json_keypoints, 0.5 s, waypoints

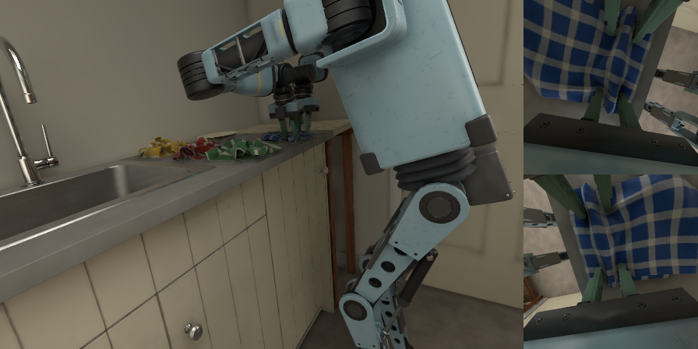R 332 -138 928, 1 18 -98, 100 0 1, 27. L 329 -34 926, 0 -17 -98, -100 0 0, 27. Base. Camera -146 803 1064, 57 -77 -26, -82 -56 -12
{"right": {"points": [331.0, -160.1, 1046.0, 308.5, -138.3, 927.8, 355.2, -138.4, 928.1]}, "left": {"points": [328.4, -13.6, 1044.4, 305.2, -34.5, 926.1, 352.5, -34.3, 926.3]}, "base": [0.0, 0.0, 0.000]}

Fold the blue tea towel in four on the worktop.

{"right": {"points": [318.4, -159.4, 1043.9, 284.7, -137.5, 925.8, 353.0, -137.7, 926.0]}, "left": {"points": [316.4, -13.9, 1041.3, 282.8, -34.6, 923.0, 350.3, -34.5, 923.1]}, "base": [0.2, 0.1, 0.000]}
